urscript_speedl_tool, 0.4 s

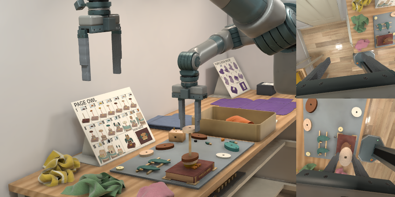R 149 481 1738, 1 100 0, 85 -1 -52, 51. L -137 197 1329, 0 100 0, 55 0 83, 128. Base. Camera 680, -1 20 98, 100 3 0

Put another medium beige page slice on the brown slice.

speedl(in_tool([0.000, -0.001, 0.097, 0.00, 0.00, 0.00]), a=5) # right
rq_move(174) # right
speedl(in_tool([0.000, 0.000, 0.000, 0.00, 0.00, 0.00]), a=5) # left
rq_move(0) # left
set_base([0.000, 0.000, 0.000])
